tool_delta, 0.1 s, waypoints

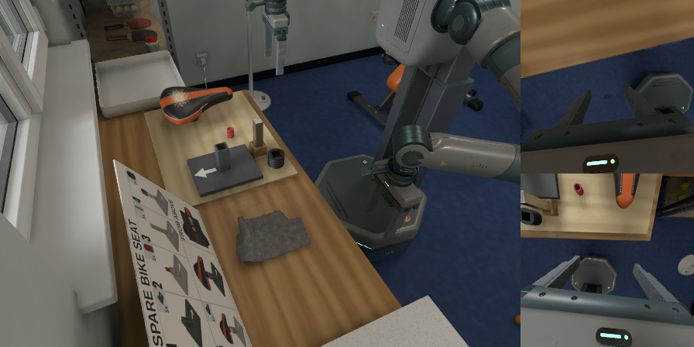R 44 542 1068, 0 100 0, -27 0 96, 128. L 313 706 511, 1 100 0, -31 0 95, 79. Base. Camera 747, 0 72 70, 100 0 0

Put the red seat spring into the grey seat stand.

R500500500500500500500 L529548498500501505492 B500500500
